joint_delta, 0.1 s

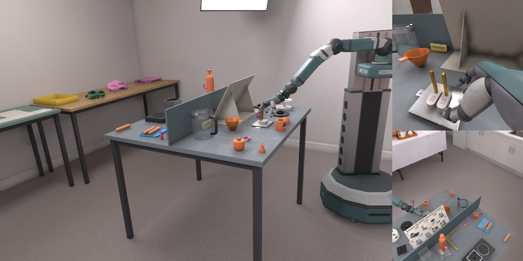R joints 76 79 57 -9 56, 286 -760 53, 58 -29 -76, -46 -89 -1, 35, tips 15 12 124, 15 81 125, 7 43 74. Torso joints 725. Base. Camera 2026 -981 536, -94 -12 -31, -11 99 -7

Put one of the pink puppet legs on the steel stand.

R501479548468505485t500512500i500488500m500500500 B500500500
